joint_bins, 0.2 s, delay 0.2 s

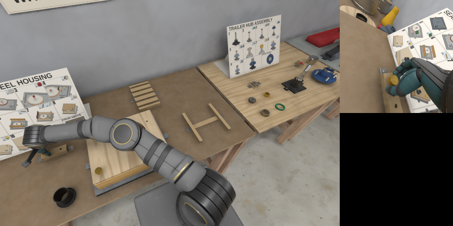R joints -23 79 65 49 -87 47 37, 509 479 838, 1 0 -100, 77 64 0, 33, tips 13 16 104, 17 62 105, 3 62 105. Torso joints 517. Base. Camera 9 128 1484, 57 -26 -78, -41 -91 0

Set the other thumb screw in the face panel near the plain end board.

128 128 128 128 128 128 128 57 128 127 128 128 129 128 128 126 128 128 128 128 128
